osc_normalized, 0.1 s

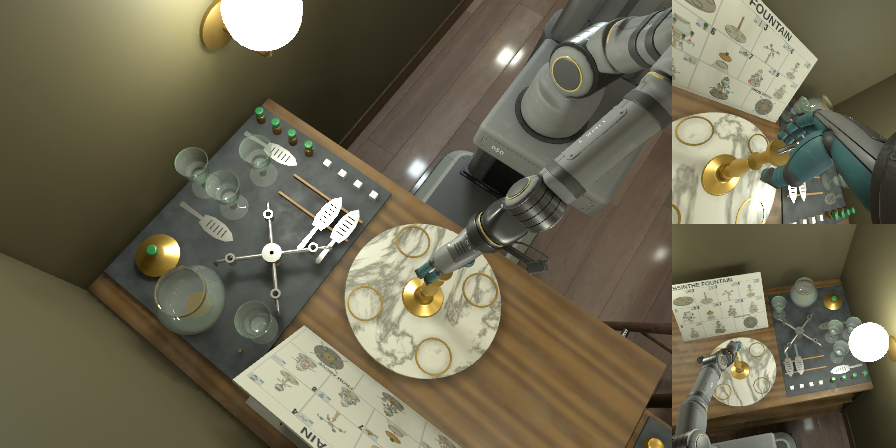R 492 7 231, -2 0 -100, 85 -53 -2, 44, tips 12 11 105, 20 67 105, 6 67 106. Base. Camera 770 -11 1044, -27 -21 -94, -61 79 0

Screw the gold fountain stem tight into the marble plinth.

[-0.001, 0.002, 0.004, -0.001, 0.002, 0.162, -0.09, 0.000, 0.000, 0.000, 0.000, 0.000, 0.000, 0.000, 0.000, 0.000, 0.000, 0.000, 0.000]
